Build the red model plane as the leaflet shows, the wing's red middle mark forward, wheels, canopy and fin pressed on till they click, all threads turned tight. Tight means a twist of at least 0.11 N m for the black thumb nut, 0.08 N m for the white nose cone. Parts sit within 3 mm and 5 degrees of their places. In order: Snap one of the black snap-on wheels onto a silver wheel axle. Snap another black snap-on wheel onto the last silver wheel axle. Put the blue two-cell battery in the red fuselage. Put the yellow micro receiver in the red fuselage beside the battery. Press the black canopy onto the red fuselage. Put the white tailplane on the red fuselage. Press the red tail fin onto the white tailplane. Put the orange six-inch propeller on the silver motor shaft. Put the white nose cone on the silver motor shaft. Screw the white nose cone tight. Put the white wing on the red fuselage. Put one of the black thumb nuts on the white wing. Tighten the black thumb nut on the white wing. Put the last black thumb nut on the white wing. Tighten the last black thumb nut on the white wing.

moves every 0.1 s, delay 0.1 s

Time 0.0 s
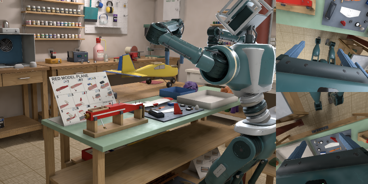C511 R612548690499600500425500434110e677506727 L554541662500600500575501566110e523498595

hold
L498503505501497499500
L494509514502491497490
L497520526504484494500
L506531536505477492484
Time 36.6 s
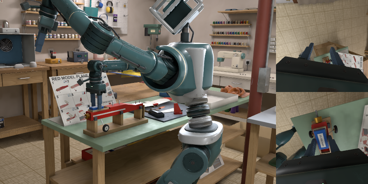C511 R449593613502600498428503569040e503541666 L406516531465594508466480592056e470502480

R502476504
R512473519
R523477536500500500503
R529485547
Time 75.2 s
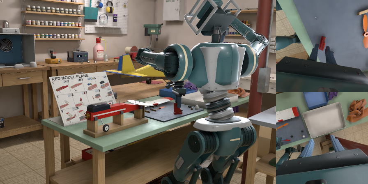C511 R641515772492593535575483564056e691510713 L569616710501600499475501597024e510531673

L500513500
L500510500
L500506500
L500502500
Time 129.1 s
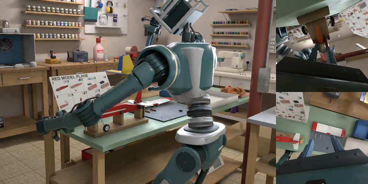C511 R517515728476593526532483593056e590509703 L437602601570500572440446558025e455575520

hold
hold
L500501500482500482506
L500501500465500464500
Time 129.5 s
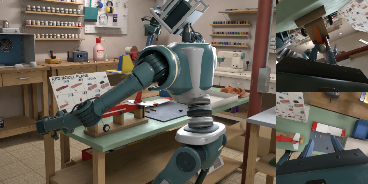C511 R517515728476593526532483593056e590510703 L437602601570500572442442556025e456575520

L500499500460500458500
L500499500459500458500
L500499500459500457500
L500499500459500457500e494491499
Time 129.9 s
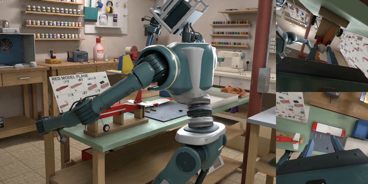C511 R517515728476593526532483593056e590510703 L437603601570500572432531566031e454573520

L500500500459500458500
L499500500459499458500
L499500500460499458500
L500500500459500457500
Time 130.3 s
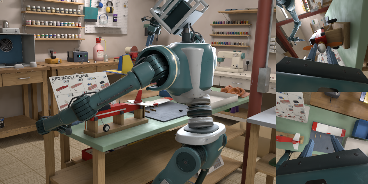C511 R517515728476593526532483593056e590510703 L437603601569500572474593525031e452569519

L500500500459500457500
L500500500459500458500e495490502
L500500500460500458500
L499500500459500458500
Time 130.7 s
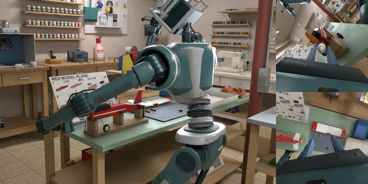C511 R517515728476593526532483593056e590509703 L437603601570500572536586465031e450566519

L500500500459500457500
L500499501459500457500
L500500500460500458500
L500500500460500458500e495490503
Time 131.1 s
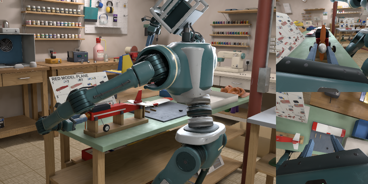C511 R517515728476593526532483593056e590509703 L437603601569500572570524433031e449563520

L500500500459500457500
L500500500459500457500
L500500500459500458500
L500500501460500458500
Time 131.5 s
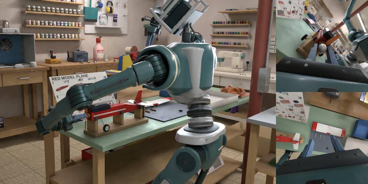C511 R517515728476593526532483593056e590510703 L437603600569500572552431450031e447560521

L500500501460500457500
L500500500465500463492
L500500500494500494500
L500500500525500526500e501502499
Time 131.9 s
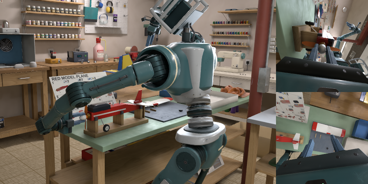C511 R517515728476593526532483593056e590510703 L437603601569500572505400496025e446557523

L500501500538500540500
L500501500540500543497
L500501500540500543500
L500502500541500543500
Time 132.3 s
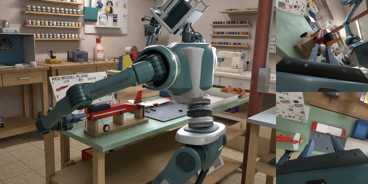C511 R517515728476593526532483593056e590510703 L437602601570500572555436446025e447559522

L500502500540500542500
L500502500539499542500
L500502500540499543500e502505497
L499503500540499543500
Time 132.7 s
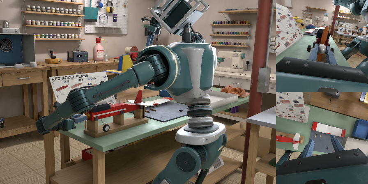C511 R517515728476593526532483593056e590510703 L437602601570499572571509431025e448563520

L499502500540499543500
L499502500540499543500
L499502501541500543500
L499502501540500542500
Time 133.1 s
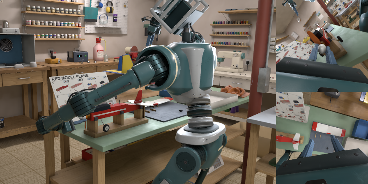C511 R517515728476593526532483593056e590510703 L438602601570500572533589469025e450566519

L500502500540499542500e503505498
L500501500541499543500
L500501500540500543500
L500501500541500543500
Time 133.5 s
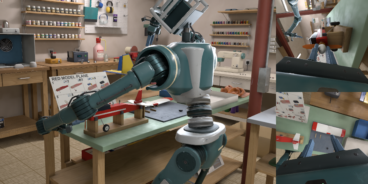C511 R517515728476593526532483593056e590509703 L437602601570500572470591529025e452568519

L500501500541500542500
L500500500541500543500
L500500500541500543500
L500500500541500543500
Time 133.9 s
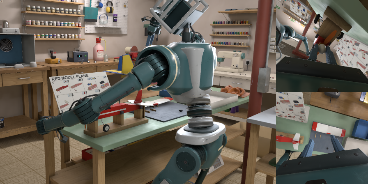C511 R517515728476593526532483593056e590509703 L437603601570500572430524568025e454572519

L500500500540500542500e503505500
L500500500538500539500
L500500500523500524500
L501501500508500508500
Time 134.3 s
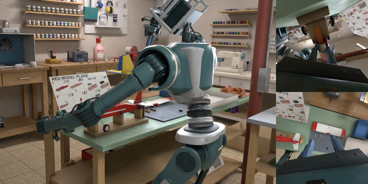C511 R517515728476593526532483593056e590510703 L437603601569500572440446558025e455575520

hold
hold
L501501500482500482506
L500500500465500464500
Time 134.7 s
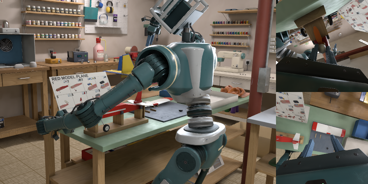C511 R517515728476593526532483593056e590510703 L437603601569500572439446558025e456575520

L500499500460500458500
L499499500459500457500e494490499
L500500500459500457500
L499500500460500458500
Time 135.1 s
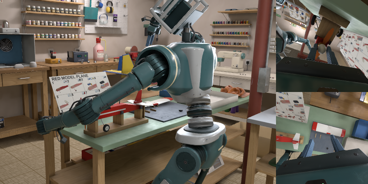C511 R517515728476593526532483593056e590510703 L437603601570500572432531566031e454573519

L500500500459500458500
L500500500459500458500
L500500500460500458500
L499500500459500457500e495490501
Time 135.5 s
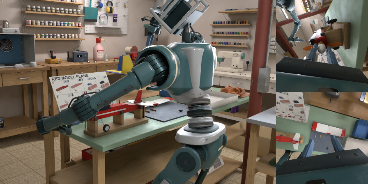C511 R517515728476593526532483593056e590510703 L438603601570500572474593525031e452570519

L500500500459500457500
L500499500460500458500
L500500500459500458500
L500500500459500458500
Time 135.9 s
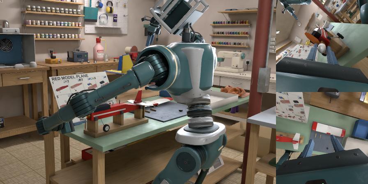C511 R517515728476593526532483593056e590510703 L437603601570500572537586465031e450566520

L500500500459500458500
L500500500459500458500
L500500500459500457500e495490504
L500499500459500457500
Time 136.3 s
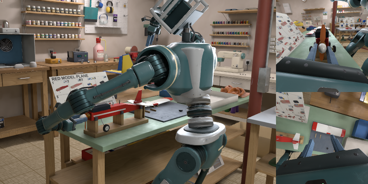C511 R517515728476593526532483593056e590510703 L438603601569500572571513431031e449563520

L500500501460500458500
L500500501459500458500
L500500500459500458500
L500500500460500458500
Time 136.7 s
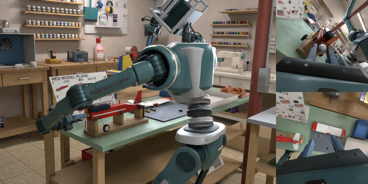C511 R517515728476593526532483593056e590510703 L437603601569501572557439445031e447560522

L500500500460500457500
L500500500465500463492e497492505
L500500500493500493500
L500501500524500526500
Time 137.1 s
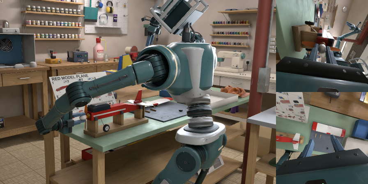C511 R517515728476593526532483593056e590509703 L437603601570500572505400496025e446557523

L500501500538500540500
L500501500540500542497
L500501500540500542500
L500501500541500543500
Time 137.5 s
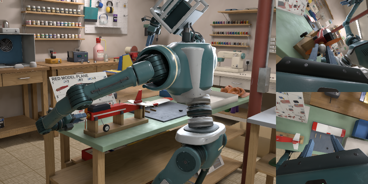C511 R517515728476593526532483593056e590509703 L437602601570500572555436446025e447559522

L500502500540500543500e502505497
L500502500540499542500
L500502500540499543500
L500502500540500542500
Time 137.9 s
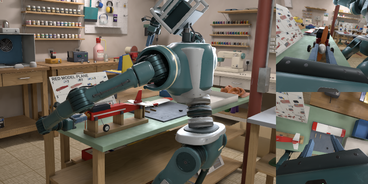C511 R517515728476593526532483593056e590510703 L438602601570500572570520432025e448562521

L499502500540500542500
L499502500540499542500
L499502500540499543500e503505498
L499502500540499543500
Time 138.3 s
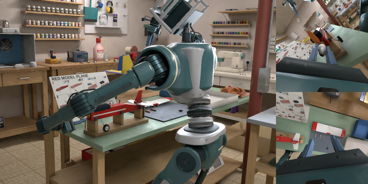C511 R517515728476593526532483593056e590510703 L438602601570500572533589468025e450566520

L499502500541500542500
L500501500540500542500
L500501500541499543500
L500501500541500543500
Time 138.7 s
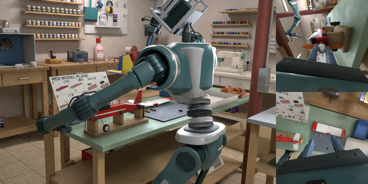C511 R517515728476593526532483593056e590509703 L438602601570500572471591529025e452569519

L500501500541500543500e503505500
L500501500541500543500
L500501500540500542500
L500502501541499543500
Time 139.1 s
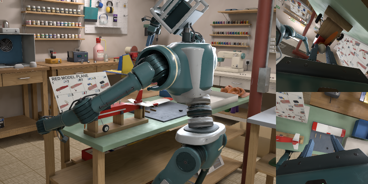C511 R517515728476593526532483593056e590510703 L438602601570500571431525568026e453572519

L500501501541500543500
L500500500538500540508
L501500500524500525506
L501500500509500509500
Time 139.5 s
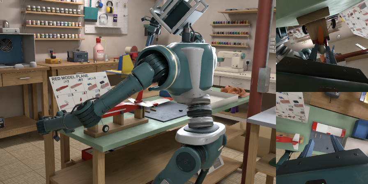C511 R517515728476593526532483593056e590510703 L437603601569500572439446559025e456575520

hold
hold
hold
hold
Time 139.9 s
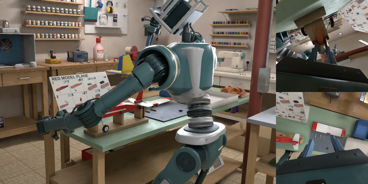C511 R517515728476593526532483593056e590510703 L437603601569500572441442557025e456576520

hold
hold
hold
hold
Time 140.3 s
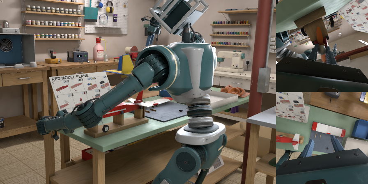C511 R517515728476593526532483593056e590510703 L437603601569500572441442557025e456576520

hold
hold
hold
L501500500497501497500
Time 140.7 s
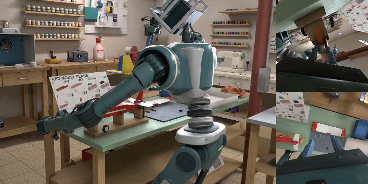C511 R517515728476593526532483593056e590510703 L437603601569500572441442557025e456576520

L501500500495501495510
L501499500497500496507
hold
hold
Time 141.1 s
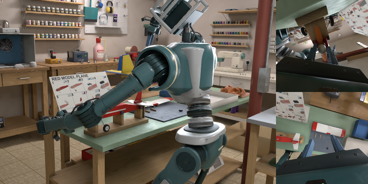C511 R517515728476593526532483593056e590510703 L438603601569500572439448559032e456576520

hold
hold
hold
R502509505500497498500 L492500491
R504520511500493496510 L483498482499500500500
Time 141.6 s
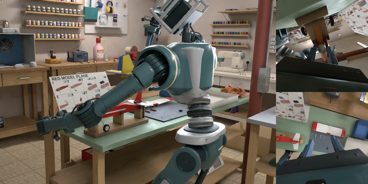C511 R517515728476593526532483593056e590510703 L438603601569500572439448559032e456576520

R505536517499488494500 L479487479497499503500
R505549520499485493518 L480473479495497508505e492476474
R505555521499483493500 L482462480492495515500
R505555520499482493515 L483455481488494520506
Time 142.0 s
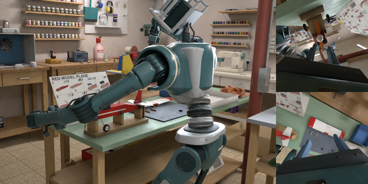C511 R519533736481596521512481598077e593515704 L428595591567510574441446560037e453570515

R505557521498481492500 L484451482485493523500
R504557521498480492514 L484451482484492524505
R504557520498480493500 L484451481483493525500
R504555519498480493511 L485452481483494525505
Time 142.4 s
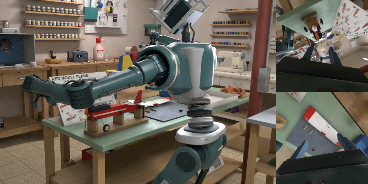C511 R521555744486598514484484597099e594523705 L422576584551544574453442566046e453552497

R504557520497480493500 L484451481482494525500
R504557520497481494500e483512502 L484452481481495524503
R503557519497481495500e480513502 L484451480481496524500
R503556518497481496500 L484451480481496524500
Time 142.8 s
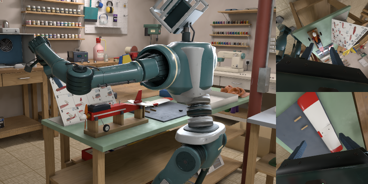C511 R522581753494600507455491589110e588529706 L415555576521577560468447579054e453538492

R503556517496482496500 L483449479480496523500
R503552516497485496500 L484447479479497522500e490470521
R501541512498490498500 L484448478480497520500e494463518
R501528507499495499500 L485450478481497518500e499460514
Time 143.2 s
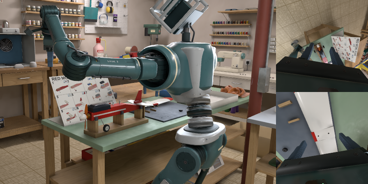C511 R524608761500600500431500573110e575538706 L406529565484594531481466592054e449526499

R500513503 L489464483486499512500e503468507
L492481488492500507500e504481501
R499500500 L495492493e503491499
L498498498499500501500
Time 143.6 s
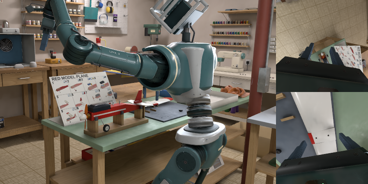C511 R524613763500600500430500571110e569543704 L402515558468594514483480596054e450513502

hold
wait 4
L500500501
hold
hold
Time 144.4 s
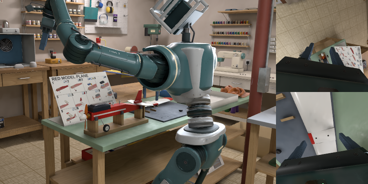C511 R524613763500600500430500571110e569543704 L402515558467594513483480597054e450512502

hold
R502507501501499501500
R503514502
R502516501
R500514500
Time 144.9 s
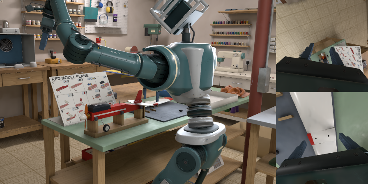C511 R524616763499600501429499570110e569544704 L402515558468594513483480597054e450512502

R500511500
R501509500
R500505500
hold
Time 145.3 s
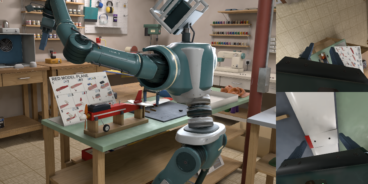C511 R525621763499600501429499570110e567547703 L402515559468594513483480597054e450512502

hold
R500500500500500500460
R500500500500500500460
R500500500500500500460
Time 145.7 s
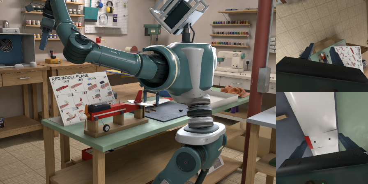C511 R525621763499600501429499571102e567547703 L402515559468594513483480597054e450512502

R500500500500500500490
R500500500500500500490
R500500500500500500490
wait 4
R498489497
R495476492
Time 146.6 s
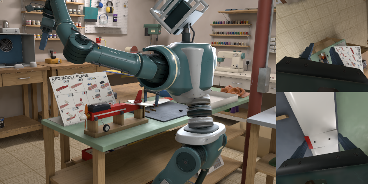C511 R524621763499600501429499570099e567547703 L402515559468594513483480597054e450512502

R489468479
R483466466
R480466458e523478503
R478467454
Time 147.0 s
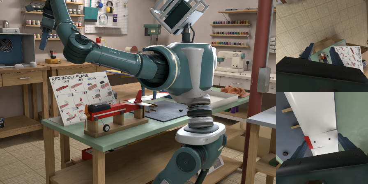C511 R519607752499600501429498570099e577540706 L402515559468594513483480597054e450512502

R478468451
R478469450
R479470450500506500500
R478471449499514500500
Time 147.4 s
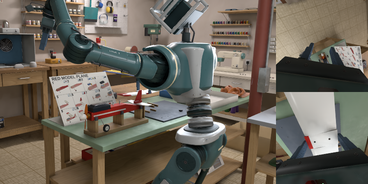C511 R510593731499600501430498571099e582533706 L402515559468594513483480597054e450512502

R478473448499519500500
R478474448499522500500
R477475447499525500500e479487498
R478477447500526500500
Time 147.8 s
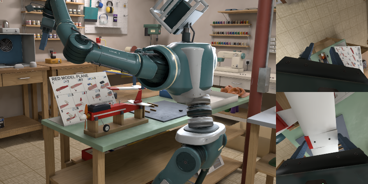C511 R501581708499600501454499589099e578529706 L402515559468594513483480597054e450512502

R478479446500527500500
R478481446499528500500 L500500500
R477483445499529500500
R477486445500529500500
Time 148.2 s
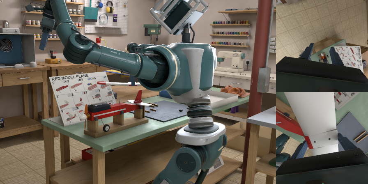C511 R491572684500600501494499600099e566524704 L402515559467594513483480597054e450512502

R476490444500529500500
R476494444500528500500
R476501445499528500500e458492478
R476509447499527500500e460495476
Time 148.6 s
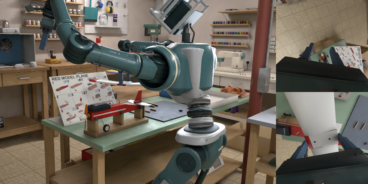C511 R481569658500600501537499593099e549520697 L402515559467594513483480597054e450513502

R478522454500525500500
R482533462500522500500
R489533477500514501500
R495528490500507501500
